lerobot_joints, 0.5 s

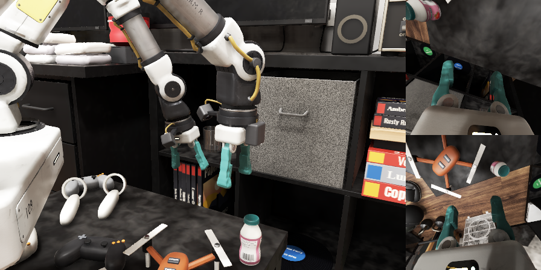R joints -29 33 -11 97 8 51 63, 470 -29 245, -1 0 -100, 75 66 0, 61. L joints 9 27 5 125 -4 16 45, 435 200 183, 23 -1 -97, -70 70 -17, 68. Torso joints 294. Camera 282 -530 462, 24 93 -27, 97 -25 1
{"right_j1.pos": -28.8, "right_j2.pos": 32.8, "right_j3.pos": -11.0, "right_j4.pos": 97.5, "right_j5.pos": 7.9, "right_j6.pos": 50.6, "right_j7.pos": 63.3, "right_grip.pos": 84, "left_j1.pos": 8.7, "left_j2.pos": 26.6, "left_j3.pos": 5.2, "left_j4.pos": 125.0, "left_j5.pos": -4.0, "left_j6.pos": 15.5, "left_j7.pos": 45.1, "left_grip.pos": 94, "t1.pos": 294.4}

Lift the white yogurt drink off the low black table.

{"right_j1.pos": -34.8, "right_j2.pos": 41.6, "right_j3.pos": -17.0, "right_j4.pos": 91.8, "right_j5.pos": 14.9, "right_j6.pos": 48.9, "right_j7.pos": 95.1, "right_grip.pos": 79, "left_j1.pos": 34.5, "left_j2.pos": 52.5, "left_j3.pos": 29.3, "left_j4.pos": 107.8, "left_j5.pos": 14.2, "left_j6.pos": 16.7, "left_j7.pos": 41.2, "left_grip.pos": 90, "t1.pos": 294.3}
